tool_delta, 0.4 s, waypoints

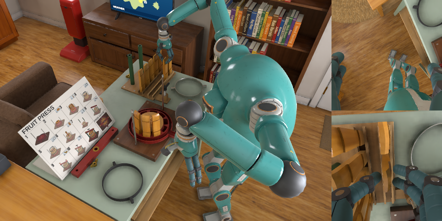R -2 980 1394, 4 100 -3, 88 -5 -48, 17, tips 0 -17 146, 12 18 146, -12 16 147. L 60 761 506, -1 100 1, -47 -1 88, 126, tips 0 75 145, 12 -74 147, -12 -74 147. Base. Camera 1129, 0 71 70, 100 0 0

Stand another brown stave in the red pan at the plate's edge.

R500500503500500500483t500508500i500494500m500492500 L500501500 B500500500
